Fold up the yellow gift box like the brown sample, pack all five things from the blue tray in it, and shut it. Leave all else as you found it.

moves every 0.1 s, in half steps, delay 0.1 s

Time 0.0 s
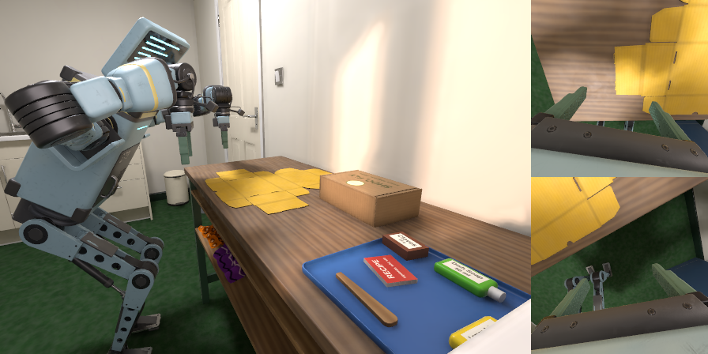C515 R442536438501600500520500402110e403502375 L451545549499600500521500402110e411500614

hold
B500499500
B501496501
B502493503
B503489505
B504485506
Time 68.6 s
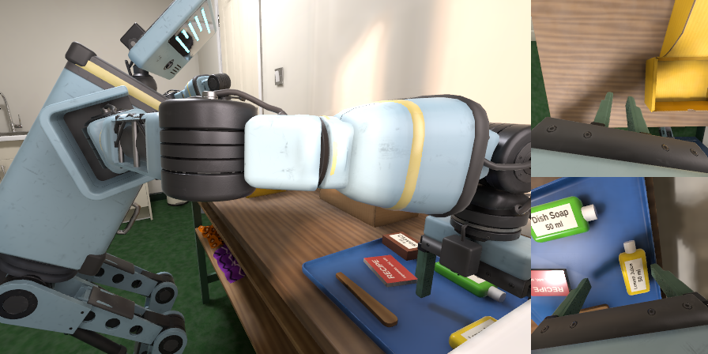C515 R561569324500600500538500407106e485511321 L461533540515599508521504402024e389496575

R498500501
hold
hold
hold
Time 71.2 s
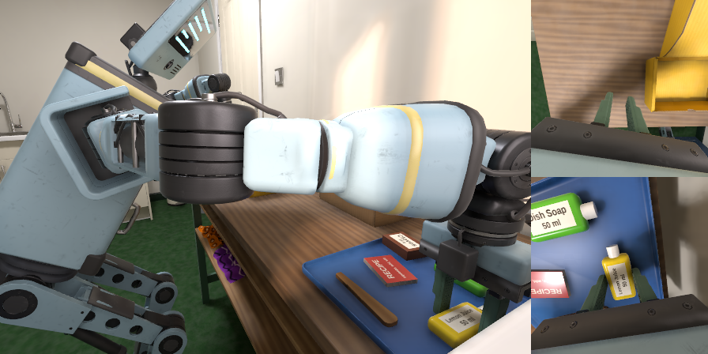C515 R561571324500600500538500407042e485511321 L461533540515599508521504402024e389496575

R500500500500500500497
hold
R497482505
R493448516e492486496
R493442516e493482498
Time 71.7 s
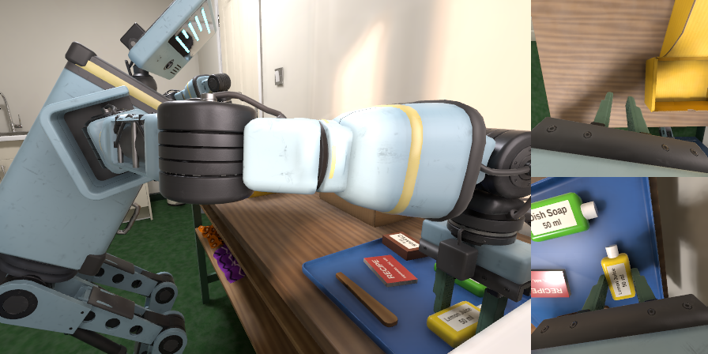C515 R561568325500600500538500407042e484510320 L461533540515599508521504402024e389496575

R495466509 L500500500
hold
hold
hold
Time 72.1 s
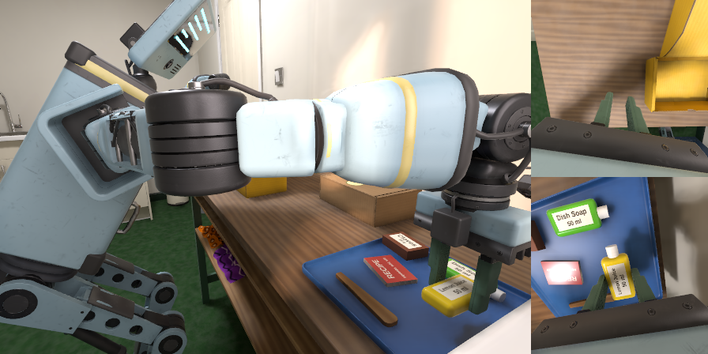C515 R560562327500600500538500407042e483508320 L461533540515599508521504402024e389496575

R478494552500496500497
R455488602500494500500
R444484621500494500500
R443486619501494502500
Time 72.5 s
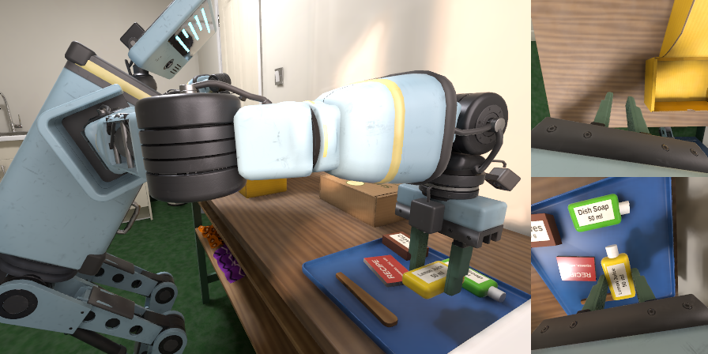C515 R554560341500600499541499409042e481509317 L461533540515599508521504402024e389496575

R443488619501494502500
R443488619501492502500e512486511 Le502500499
R443486622501492502500e521482519
R443484622501494502500e528478528
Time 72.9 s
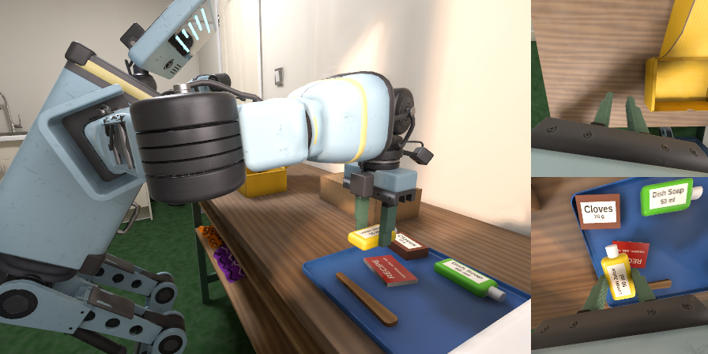C515 R542557366500600499546499411042e483507320 L461533539515599508521504402024e389496575

R443488619501494502500e535478536
R444488621501494502500e540474545
R443488622501492502500e545468558
R444486621500492500500e546466566
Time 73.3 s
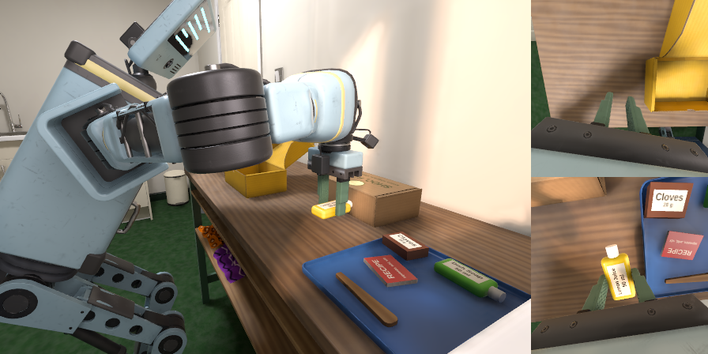C515 R530555393500600500550500413042e492501329 L461533539515599508521504402024e389496575

R444486621500494500500e546468571
R444486621503494500500e546468587
R444486618501492502500e541468591
R444486618501492502500e536468597
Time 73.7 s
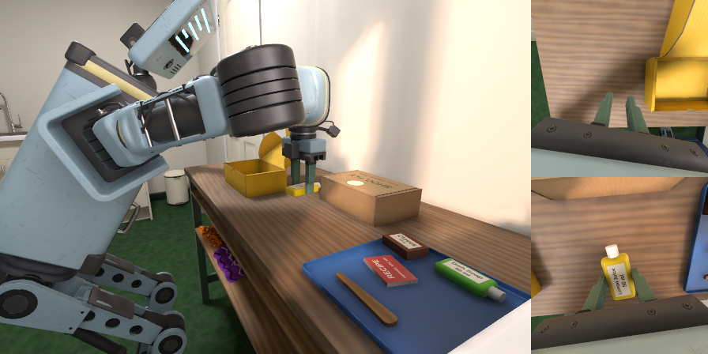C515 R518551419500600500554499416042e501494348 L461533540515599508521504402024e389496575

R446486620501494502500e531470607
R446486620500494500500e523470613
R447488618e516478617
R448488620502502499500e507482621
